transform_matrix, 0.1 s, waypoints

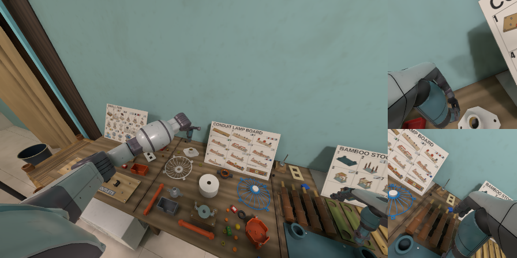R 490 -430 1020, 0 0 -100, 100 0 0, 119, tips 21 -14 152, 30 130 154, 6 130 154. L 807 302 922, 2 1 -100, -98 -19 -2, 11, tips 21 -36 152, 23 -81 154, 9 -55 81. Base. Camera 127 29 1551, 76 27 -60, 34 -94 0
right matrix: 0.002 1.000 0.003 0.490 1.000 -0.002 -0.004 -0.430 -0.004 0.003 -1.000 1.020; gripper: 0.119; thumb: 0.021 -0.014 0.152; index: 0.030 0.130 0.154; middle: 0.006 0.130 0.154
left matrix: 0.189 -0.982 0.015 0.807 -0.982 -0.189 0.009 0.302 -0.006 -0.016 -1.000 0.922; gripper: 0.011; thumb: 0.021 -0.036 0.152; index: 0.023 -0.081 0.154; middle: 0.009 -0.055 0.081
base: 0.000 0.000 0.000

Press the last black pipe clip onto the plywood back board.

right matrix: 0.007 1.000 0.001 0.489 1.000 -0.007 -0.004 -0.430 -0.004 0.001 -1.000 1.021; middle: 0.006 0.130 0.155
left matrix: 0.189 -0.982 0.007 0.782 -0.982 -0.189 0.007 0.299 -0.005 -0.008 -1.000 0.927; gripper: 0.000; thumb: 0.022 -0.048 0.149; index: 0.025 -0.068 0.151; middle: 0.009 -0.055 0.080
base: 0.000 -0.001 0.000
